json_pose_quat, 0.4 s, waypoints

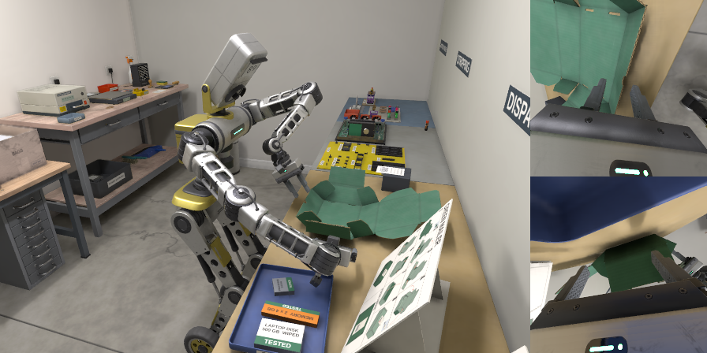R 552 -256 873, -4 91 -42, -100 -1 9, 110. L 369 0 910, 56 1 -83, -83 -2 -56, 44. Base. Camera 700 -1183 1538, -34 84 -42, 93 37 -2
{"right": {"position": [0.552, -0.256, 0.873], "rotation": [0.351, -0.580, 0.612, 0.407], "gripper": 0.110}, "left": {"position": [0.369, 0.000, 0.910], "rotation": [0.208, -0.683, 0.669, -0.205], "gripper": 0.044}, "base": [0.000, 0.000, 0.000]}

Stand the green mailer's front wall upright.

{"right": {"position": [0.552, -0.257, 0.873], "rotation": [0.351, -0.581, 0.613, 0.405]}, "left": {"position": [0.406, 0.001, 0.851], "rotation": [0.218, -0.680, 0.667, -0.213]}}
